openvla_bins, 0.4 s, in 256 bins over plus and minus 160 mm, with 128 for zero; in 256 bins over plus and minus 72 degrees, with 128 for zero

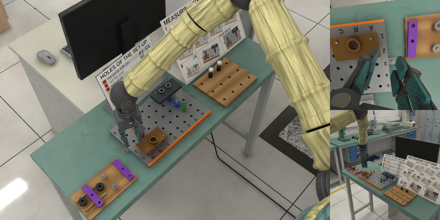R -119 95 1319, 3 61 79, -92 32 -21, 35. Camera 1212, -3 -61 -79

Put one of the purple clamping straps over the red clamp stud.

104 189 121 127 109 104 80
